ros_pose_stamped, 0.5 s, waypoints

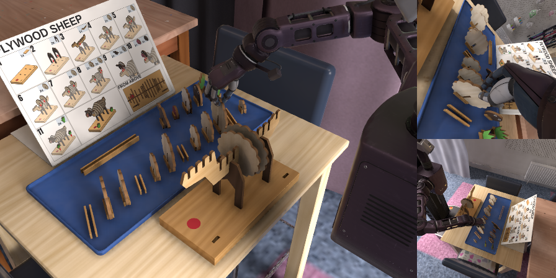R 541 -180 100, 22 -12 -97, 47 88 0, 2, tips 13 32 104, 18 47 104, 3 47 102, -8 34 55, -18 33 50. Base. Camera -8 492 712, 50 -57 -65, -75 -66 0
pose: {position: {x: 0.5410, y: -0.1795, z: 0.0999}, orientation: {x: 0.238, y: 0.963, z: -0.031, w: 0.120}}
gripper: {position: 0.0021}
thumb: {thumb_x: 0.0128, thumb_y: 0.0322, thumb_z: 0.1041}
index: {index_x: 0.0184, index_y: 0.0469, index_z: 0.1041}
middle: {middle_x: 0.0032, middle_y: 0.0469, middle_z: 0.1018}
ring: {ring_x: -0.0083, ring_y: 0.0338, ring_z: 0.0555}
little: {little_x: -0.0181, little_y: 0.0327, little_z: 0.0500}
base: {forward: 0.0000, left: 0.0000, turn_left: 0.000}

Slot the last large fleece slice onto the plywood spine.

pose: {position: {x: 0.5261, y: -0.1699, z: 0.1584}, orientation: {x: 0.217, y: 0.968, z: -0.027, w: 0.120}}
gripper: {position: 0.0000}
thumb: {thumb_x: 0.0137, thumb_y: 0.0413, thumb_z: 0.1011}
index: {index_x: 0.0179, index_y: 0.0427, index_z: 0.1024}
middle: {middle_x: 0.0037, middle_y: 0.0439, middle_z: 0.1005}
ring: {ring_x: -0.0083, ring_y: 0.0341, ring_z: 0.0557}
little: {little_x: -0.0180, little_y: 0.0329, little_z: 0.0502}
